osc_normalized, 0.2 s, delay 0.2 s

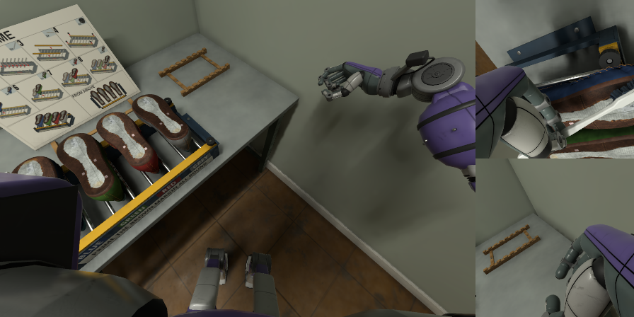R 544 -182 193, -13 81 -57, 99 12 -5, 13, tips 17 27 107, 17 67 108, 6 44 74, -10 40 66. L 177 533 174, 75 -60 -27, 47 21 86, 0, tips 14 -38 124, 20 -52 125, 4 -53 125, -13 -53 122. Base. Head 6 63. Camera 131 6 536, 45 5 -89, 10 -100 0

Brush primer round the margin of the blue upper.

[0.000, 0.000, 0.000, 0.000, 0.000, 0.000, 0.73, 0.000, 0.000, 0.000, 0.000, 0.000, 0.000, 0.000, 0.000, 0.000, 0.000, 0.000, 0.000, -0.082, -0.153, 0.011, 0.000, 0.000, 0.000, 1.00, 0.006, 0.003, 0.006, 0.005, -0.008, 0.006, 0.000, 0.000, 0.000, 0.003, 0.008, -0.006, 0.000, 0.000, 0.000, 0.000, 0.000]
